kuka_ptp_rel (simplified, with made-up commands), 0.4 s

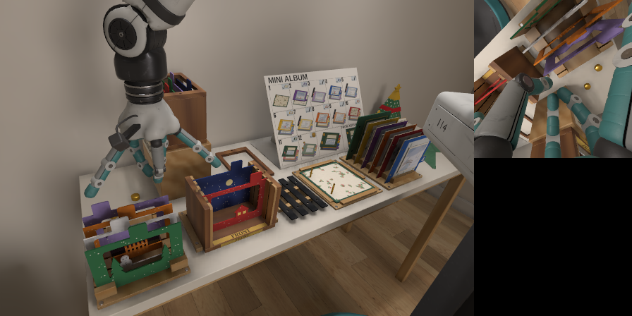R joints 2 44 93 0 43 51, 640 -21 179, 0 0 -100, 61 -79 0, 13, tips 0 -14 147, 113 -37 129, 8 11 147, -8 12 147, -113 -37 129. Torso joints 785. Camera 422 385 486, 12 -85 -52, -98 -17 5

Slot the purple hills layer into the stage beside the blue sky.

PTP_REL {A1 -4.99, A2 9.46, A3 -15.91, A4 -0.02, A5 6.44, A6 5.01}
GRIP(12.1)
